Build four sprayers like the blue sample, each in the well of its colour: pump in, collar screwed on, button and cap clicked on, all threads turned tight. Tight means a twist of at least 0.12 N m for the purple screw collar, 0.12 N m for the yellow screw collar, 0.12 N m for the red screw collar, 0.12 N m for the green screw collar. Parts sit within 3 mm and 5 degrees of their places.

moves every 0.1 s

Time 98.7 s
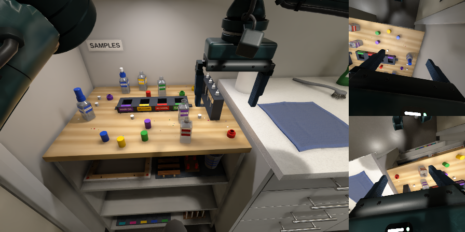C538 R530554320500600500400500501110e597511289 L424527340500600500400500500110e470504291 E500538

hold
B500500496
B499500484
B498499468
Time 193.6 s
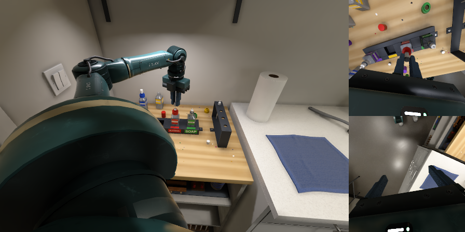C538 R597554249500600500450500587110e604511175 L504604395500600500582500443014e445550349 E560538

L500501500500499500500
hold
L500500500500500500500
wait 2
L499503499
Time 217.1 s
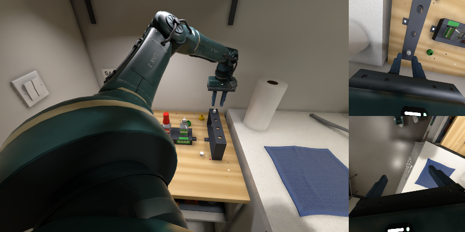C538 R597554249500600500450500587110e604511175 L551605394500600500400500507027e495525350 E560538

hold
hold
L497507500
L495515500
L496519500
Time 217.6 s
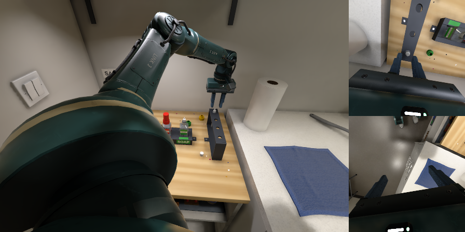C538 R597554249500600500450500587110e604511175 L550607395500600500400500507027e495525351 E560538

L499518500
L501514500
L501509500
hold
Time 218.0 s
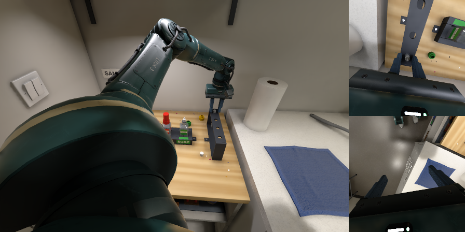C538 R597554249500600500450500587110e604511175 L549614394500600500400500507027e496528351 E560538

L500501500
L500500500500500500482
hold
hold
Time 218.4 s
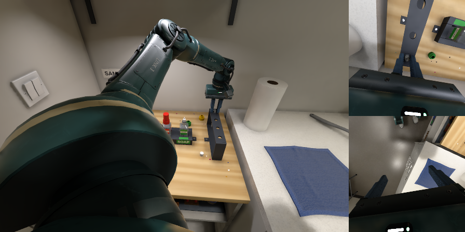C538 R597554249500600500450500587110e604511175 L549614394500600500400500507013e496528351 E560538

hold
hold
hold
L500489500
L500477500
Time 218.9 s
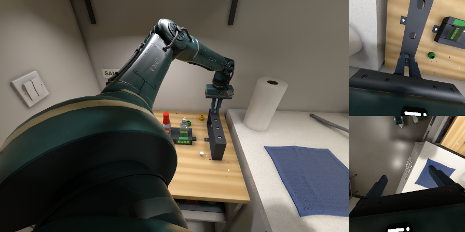C538 R597554249500600500450500587110e604511175 L549613394500600500400500507012e496528351 E560538

L500464499
L499457499
L499451500
L498449500
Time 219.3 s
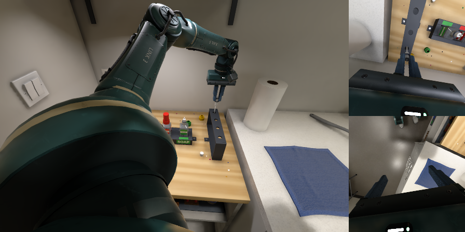C538 R597554249500600500450500587110e604511175 L549595394500600500400500507012e492520349 E560538

L490451498
L478456496
L465466494
L456476492
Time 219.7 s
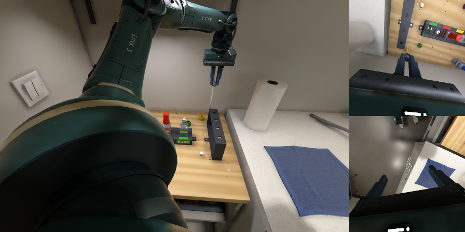C538 R597554249500600500450500587110e604511175 L541576393500600500400500508012e482511347 E560538

L451486491
L449493490
L447498490e443517497
L448502491499499501500e446527497
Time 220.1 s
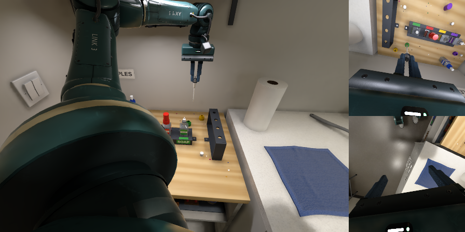C538 R597554249500600500450500587110e604511175 L519572389500600500400500508012e458514345 E560538

L456505492e455535498
L464506493e465533497
L468506494e471517491
L466506493e474497484
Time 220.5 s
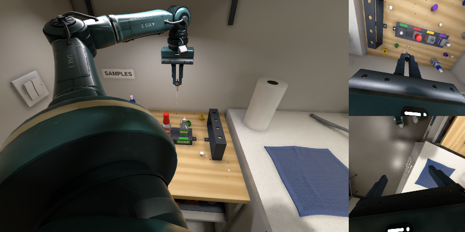C538 R597554249500600500450500587110e604511175 L503574385500600500400500508012e441526343 E560538

L463508493e473487478
L461510492e474483475
L456514492
L454517491
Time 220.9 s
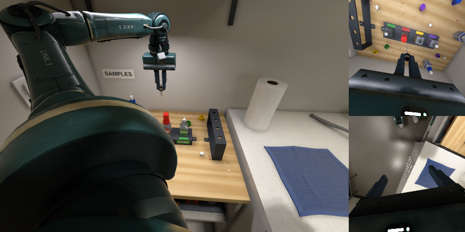C538 R597554249500600500450500587110e604511175 L487578382500600500400500508012e430519333 E560538

L459519492
L468519494
L481516496
L491512498
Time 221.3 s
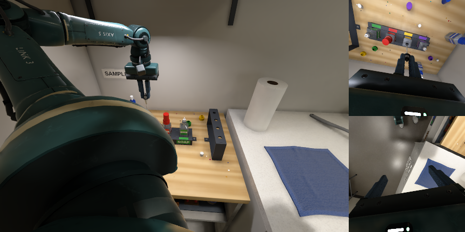C538 R597554249500600500450500587110e604511175 L473586379500600500400500508012e424516324 E560538

L497506500
hold
L500500500
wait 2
L502500500
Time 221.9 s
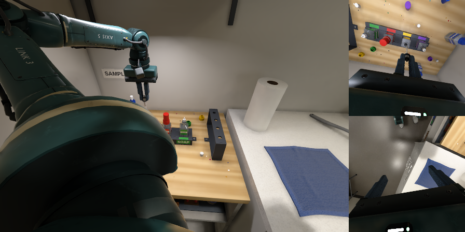C538 R597554249500600500450500587110e604511175 L472587379500600500400500508012e423516324 E560538

L503500499
L503502499
L502505500
L501513500
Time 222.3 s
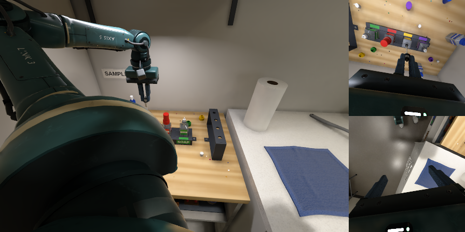C538 R597554249500600500450500587110e604511175 L473588379500600500400500507012e424517325 E560538

L500522500
L500532500
L500537501
L500537500
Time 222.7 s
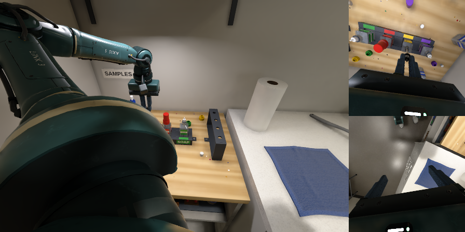C538 R597554249500600500450500587110e604511175 L474603379500600499400500508012e425519328 E560538

L499532500
L500524500
L500517501
L500511500
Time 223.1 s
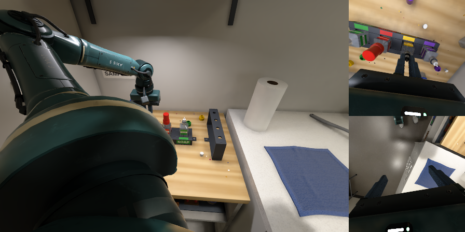C538 R597554249500600500450500587110e604511175 L474612379500600499400500507012e427522331 E560538

L500506500
L500502500
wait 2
L500500501
hold
